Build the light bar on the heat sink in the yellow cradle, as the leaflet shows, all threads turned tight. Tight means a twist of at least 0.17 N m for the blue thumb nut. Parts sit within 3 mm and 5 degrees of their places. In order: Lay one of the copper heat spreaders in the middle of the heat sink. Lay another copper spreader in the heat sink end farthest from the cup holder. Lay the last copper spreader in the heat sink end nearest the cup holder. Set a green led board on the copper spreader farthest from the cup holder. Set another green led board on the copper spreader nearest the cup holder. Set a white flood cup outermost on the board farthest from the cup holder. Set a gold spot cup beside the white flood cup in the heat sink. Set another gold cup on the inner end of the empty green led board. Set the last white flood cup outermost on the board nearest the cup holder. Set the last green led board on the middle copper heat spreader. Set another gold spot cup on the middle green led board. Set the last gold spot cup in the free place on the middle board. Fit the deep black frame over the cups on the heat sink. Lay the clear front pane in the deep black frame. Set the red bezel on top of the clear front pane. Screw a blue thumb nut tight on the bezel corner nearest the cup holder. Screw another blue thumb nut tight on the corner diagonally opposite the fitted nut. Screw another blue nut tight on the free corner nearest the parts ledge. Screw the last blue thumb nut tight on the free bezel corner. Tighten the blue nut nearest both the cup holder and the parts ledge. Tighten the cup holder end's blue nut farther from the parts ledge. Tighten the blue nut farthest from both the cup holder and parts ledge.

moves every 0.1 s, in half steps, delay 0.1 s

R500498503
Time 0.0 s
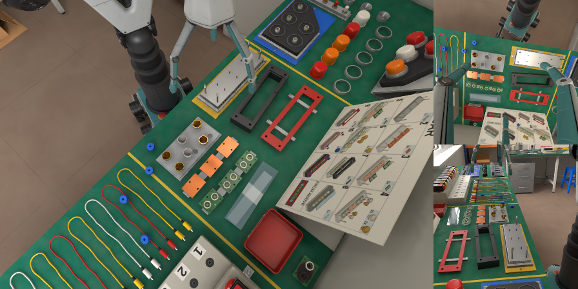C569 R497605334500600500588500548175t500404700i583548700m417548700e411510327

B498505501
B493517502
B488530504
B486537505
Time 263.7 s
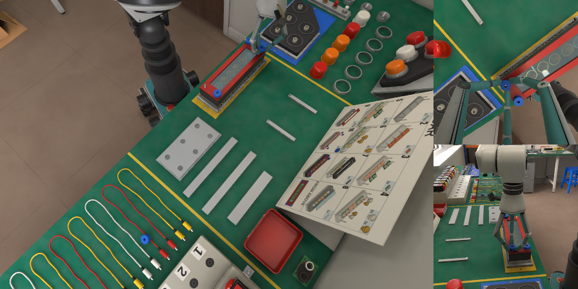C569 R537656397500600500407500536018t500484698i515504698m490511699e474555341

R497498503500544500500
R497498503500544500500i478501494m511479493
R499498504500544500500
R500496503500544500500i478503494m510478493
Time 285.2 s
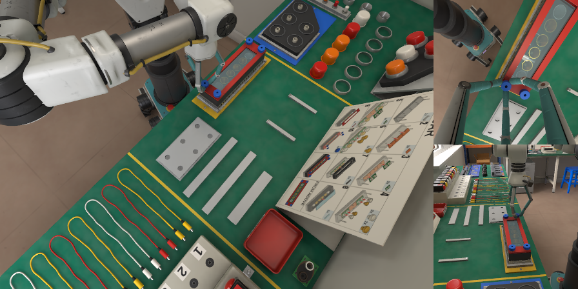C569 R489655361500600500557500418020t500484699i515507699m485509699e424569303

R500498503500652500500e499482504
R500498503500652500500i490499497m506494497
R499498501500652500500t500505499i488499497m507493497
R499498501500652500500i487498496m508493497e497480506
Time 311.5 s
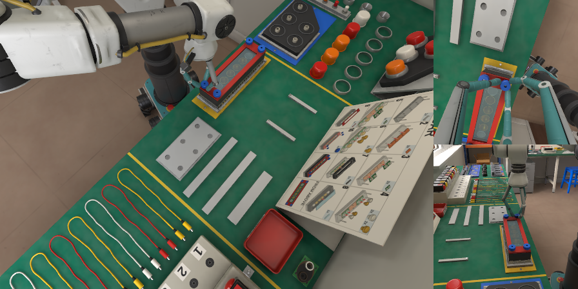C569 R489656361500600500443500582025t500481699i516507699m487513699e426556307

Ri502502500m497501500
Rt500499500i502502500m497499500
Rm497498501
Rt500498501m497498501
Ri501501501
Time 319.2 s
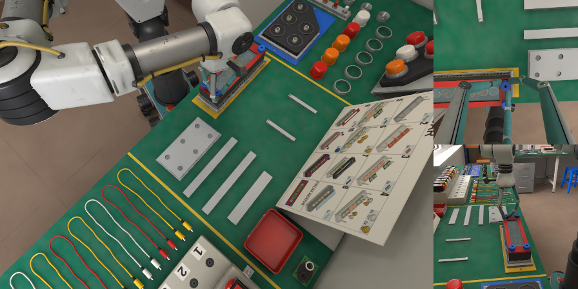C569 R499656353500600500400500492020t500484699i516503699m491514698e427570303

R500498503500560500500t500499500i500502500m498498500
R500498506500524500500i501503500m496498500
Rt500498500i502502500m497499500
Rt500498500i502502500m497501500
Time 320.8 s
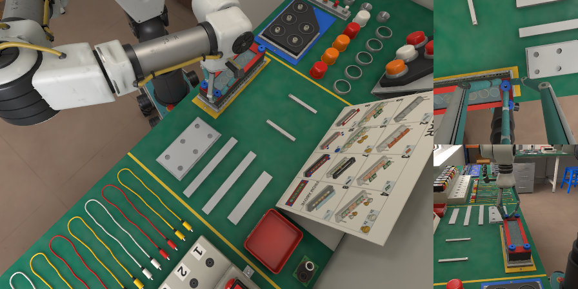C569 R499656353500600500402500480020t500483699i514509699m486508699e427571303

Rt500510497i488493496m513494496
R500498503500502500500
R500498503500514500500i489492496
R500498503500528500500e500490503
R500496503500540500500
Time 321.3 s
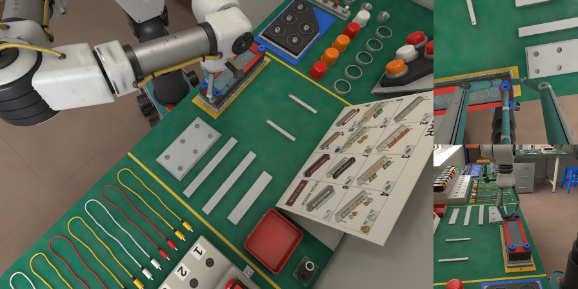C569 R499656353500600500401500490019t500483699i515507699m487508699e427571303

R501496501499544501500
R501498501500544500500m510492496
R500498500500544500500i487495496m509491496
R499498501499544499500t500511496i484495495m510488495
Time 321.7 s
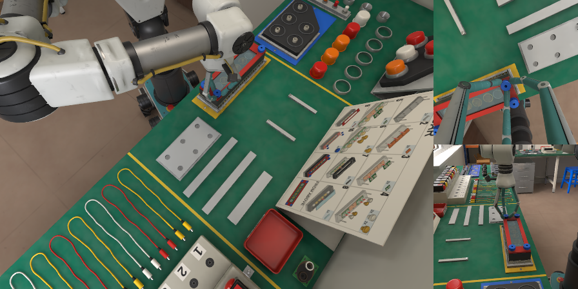C569 R499656353500600500401500512019t500484699i515506699m488510699e427569304

R500498503499544499500t500510497i486498496m508488496
R500498503499544501500t500511496i485498495m510486494
R500496503500544500500t500513496i483498494m511484494
R500498503500544500500t500514495i480498493m512481492
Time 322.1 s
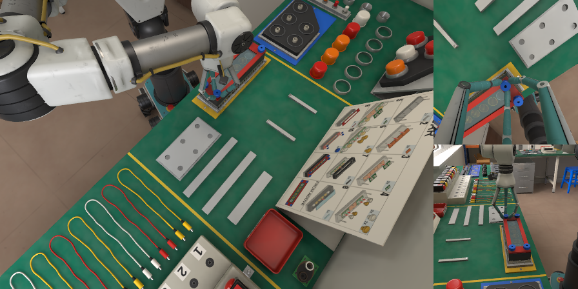C569 R499656353500600500407500537019t500484699i515503699m489511699e427568304

R500496503500544500500i480500494m511480493
R500496503500544500500i479502494m510478493
R500496503500544500500i479503494m509477493
R500496503500544500500
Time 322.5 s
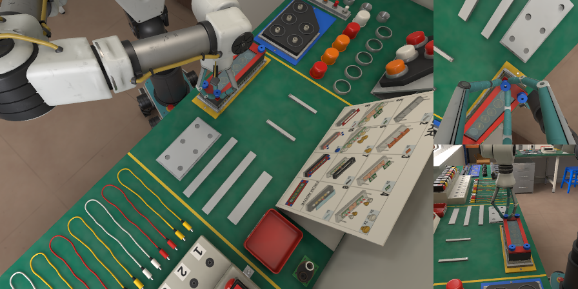C569 R499656353500600500419500559018t500484699i515503698m490512699e427568304

R500496503500544500500i479504494m509476493
R500498503499546501500
R501498501499544501500i478506494
R500496503500532500500
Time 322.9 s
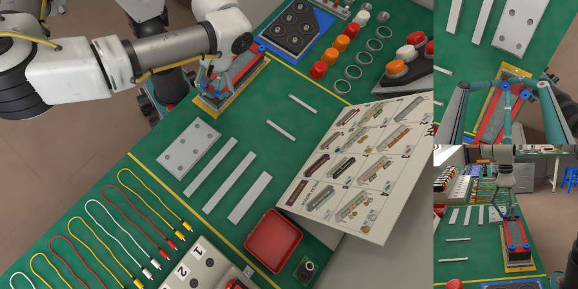C569 R499656353499600500436500577018t500484699i513502698m489513699e427567304

R504496504
hold
hold
hold
Rt501513496i486500496m512482493
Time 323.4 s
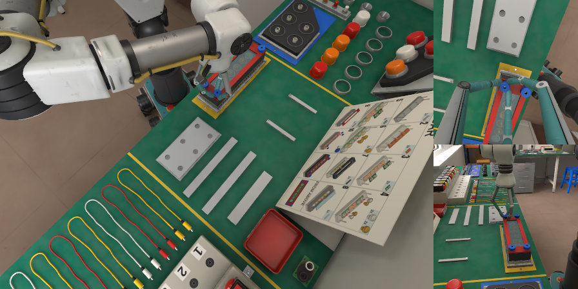C569 R499656353500600500442500582018t500484698i513501698m490514699e427567304

Rt500506498i493502498m505491497
Rt500499500i500501500m499500500
Ri500502500
Rt500498500i500502500m497500500
Rt500498500i501502500m497500500
Rt500496500i502503500m496501500
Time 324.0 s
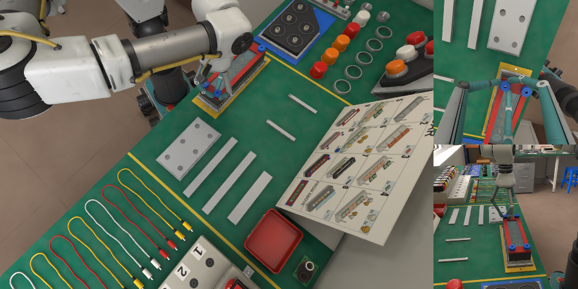C569 R499656353500600500442500582024t500481699i516503698m487515699e427567304

Rt500495500i505508500m494499500
Rt500497501i505510501m494498501
Ri503506501m495497501
Rt500500501m497498500
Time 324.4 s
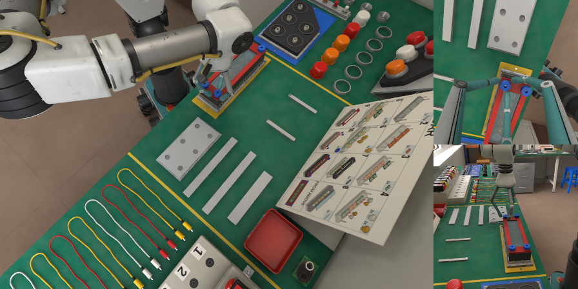C569 R499656353500600500442500582034t500477699i521512699m481513700e427567304

hold
hold
R500484503e497486503
R499470504t500499500i500501500m499500500e490478502
R496462507499492501500e490476502
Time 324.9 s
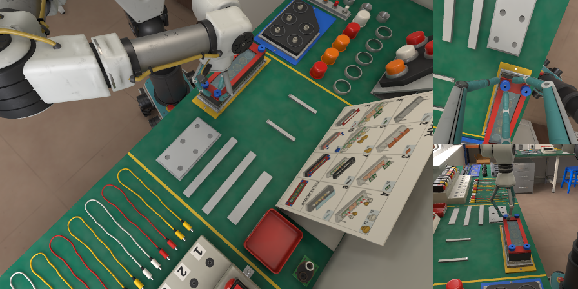C569 R499654353500600500442500582034t500477700i521512699m480512699e427565304

R490466510499484501500
R486476514499472501500t500499500
R482484519500464500500
R478488523500458500500
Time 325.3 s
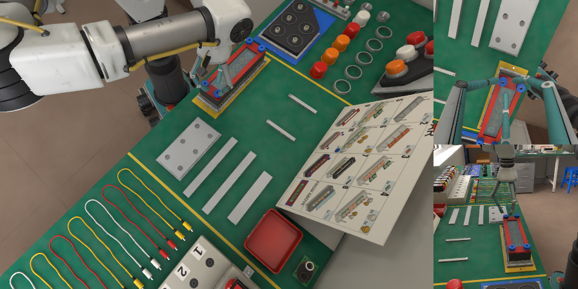C569 R496649355500600500430500571036t500476700i521512699m479512699e426563305

R474492524500458500500
R471496527500456500500
R469498529500456500500
R472498526500456500500
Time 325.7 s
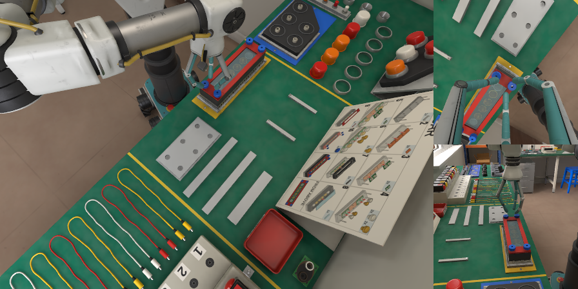C569 R491649359500600500414500551036t500475700i521512699m479512699e424563304

R479498522500458500500
R488502516500464500500
R493506510500470500500
R497508506499482501500
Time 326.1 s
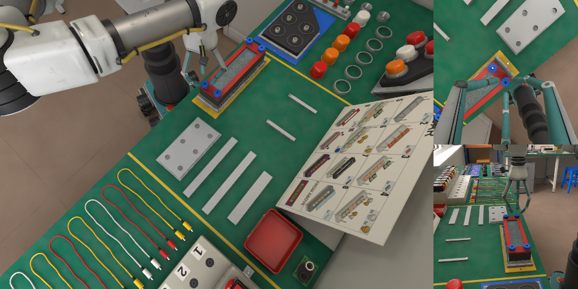C569 R489649361500600500406500534036t500475700i521512699m479512699e423564303

R500508503
hold
R500502503500500500500
hold
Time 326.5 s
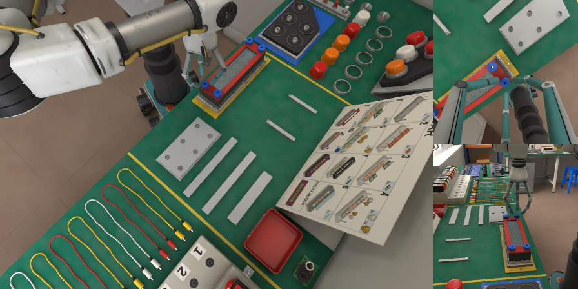C569 R489650361500600499405500530036t500475700i521512699m479512699e424565303

R500498503
hold
hold
R503510503
R503522503
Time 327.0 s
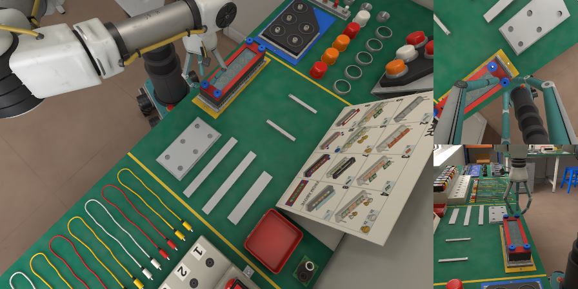C569 R489651361500600499405500530036t500475700i521512699m479512699e424565303

R503530503
R503528503
R500518503
hold
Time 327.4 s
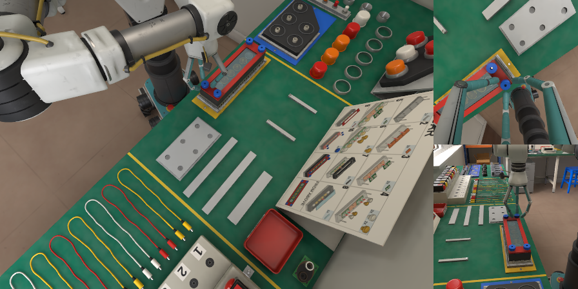C569 R489655361500600500405500530036t500475700i521512699m479512699e425568303

hold
Rt500503500i498498500m502499500
Rt500506500i496497500m507496500
Rm504497500
Rt500506500i496498500m504497500
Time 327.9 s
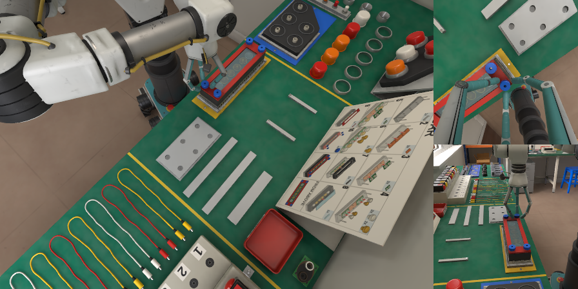C569 R489656361500600499405500530026t500481700i517510699m484509699e425568303

Rt500505500i496498500m504498500
Rt500501499i496498500
Rt500506498i495497498m506497498
Rt500511496i489494496m511493495
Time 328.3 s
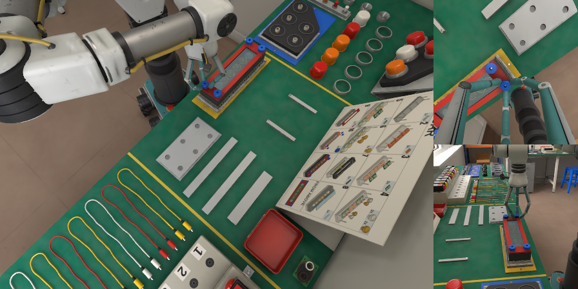C569 R489656361500600499405500530019t500483699i513508699m486508699e425568303

Rt500515495i485491494m516491493
hold
Ri486491494m515491494
Ri486490494m516490494
Rt500515495i485489493m517490493
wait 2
R500496503500512500500
R501496501500524500500e494490500
R501496501500534500500
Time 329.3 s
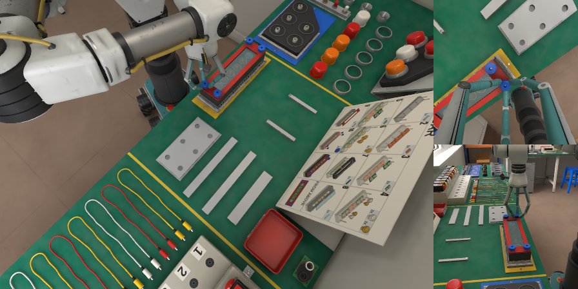C569 R489656361500600500406500535019t500483699i513508699m487508699e425568303

R500498503500536500500
R500498503500538500500m516488493
R499496501500538500500
R500496500500538500500i482492493m513486493
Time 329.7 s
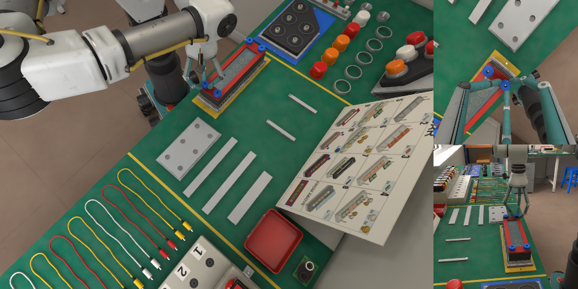C569 R489656362500600500416500554019t500483699i515506699m489510699e425567303

R499496501500538500500
R499498501500540500500i481494493m512484493
R500498503500540500500i482496494m512482493
R500496503499538501500
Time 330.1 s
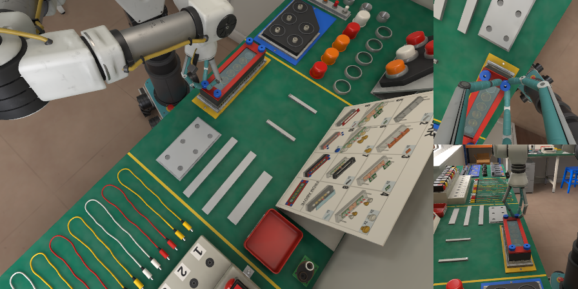C569 R489656361500600500430500572018t500484699i514504698m489511699e425566303

R500496503499536501500i482498494m510480493
R500496503500526500500i481500494m510479493
Ri481501494m509477492
hold
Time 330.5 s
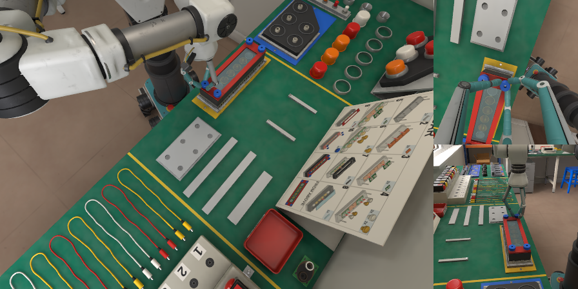C569 R489656361500600500443500582018t500484699i514503698m489511699e425566303

Ri481503494
hold
hold
Ri481504494
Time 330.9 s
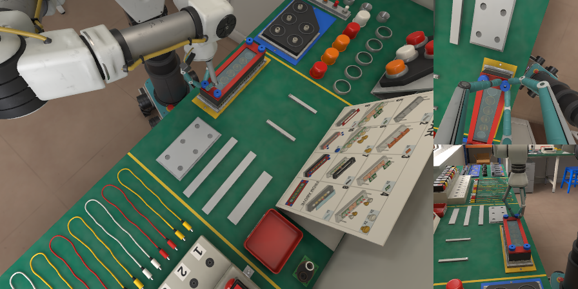C569 R489656361500600500443500582018t500484699i513504698m489511699e425566303

hold
R503496503
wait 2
Rt500511497i487498496m510488495
Rt500504499i495500499m502494499
Rt500499500i500501500m499500500
Rt500498500i501501500m498500500
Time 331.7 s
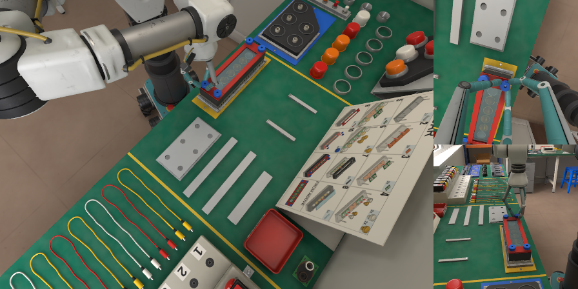C569 R489656361500600500443500582020t500483699i515506699m489513699e425566304

Rt500498500i501502500m497500500
Rt500498500i501502500
R500498503t500496500i502502500m496501500
Rt500497500
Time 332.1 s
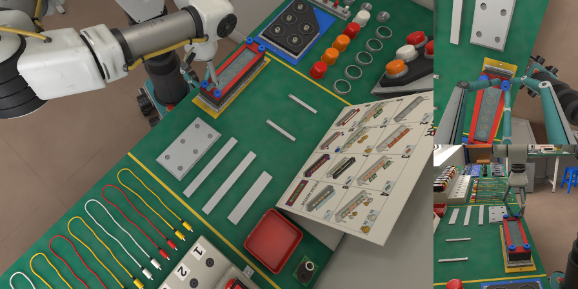C569 R489656361500600500443500582026t500480699i517508699m486513699e425566304

Ri502502500m497501500
Rt500499500i502502500m497499500
Ri502502500m497498500
hold
Ri501502501m498499501
